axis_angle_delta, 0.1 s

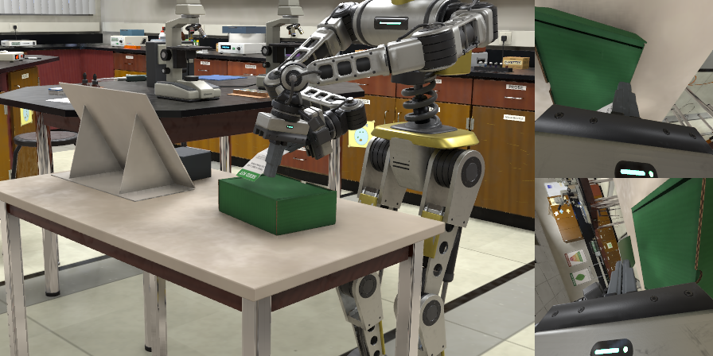R 496 39 154, 93 -17 -34, -34 1 -94, 0. L 575 109 126, 19 -16 -97, 98 0 20, 0. Base. Camera 1505 1345 454, -58 -78 -22, -80 60 1

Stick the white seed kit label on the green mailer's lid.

right position: 0.0 0.0 -0.1; gripper: 0.0
left position: 0.0 0.0 0.0; rotation: -0.95 0.32 -0.04 0.1
